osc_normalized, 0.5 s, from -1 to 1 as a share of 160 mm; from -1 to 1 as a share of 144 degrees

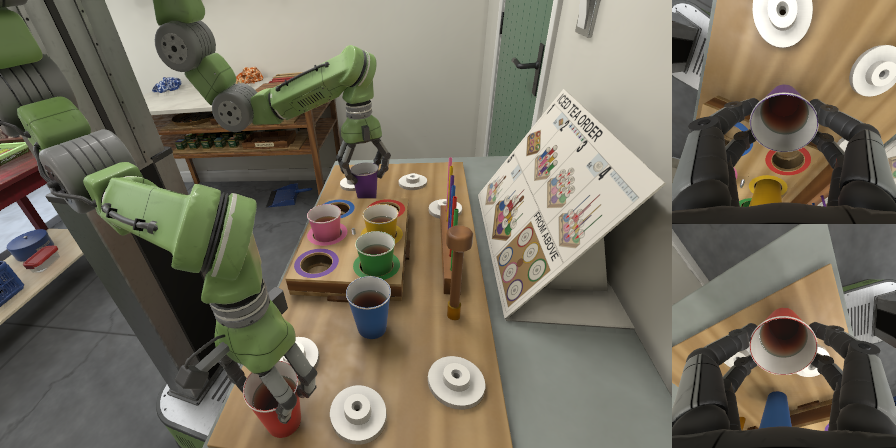R 487 -332 88, 0 0 -100, -97 25 0, 54, tips 19 -35 147, 18 35 146, -18 32 146, -18 -33 146. L 427 255 101, 0 0 -100, 82 58 0, 53, tips 19 34 147, 18 -34 147, -18 -32 147, -18 33 146. Base. Camera 718 -547 524, -37 75 -55, 92 36 -12

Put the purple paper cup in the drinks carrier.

[0.000, 0.000, 0.000, 0.000, 0.000, 0.000, 0.37, 0.000, 0.000, 0.000, 0.000, 0.000, 0.000, 0.000, 0.000, 0.000, 0.000, 0.000, 0.000, -0.007, -0.251, 0.453, 0.000, 0.000, 0.000, 0.39, 0.000, 0.000, 0.000, 0.000, 0.000, 0.000, 0.000, 0.000, 0.000, 0.000, 0.000, 0.000, 0.000, 0.000, 0.000]
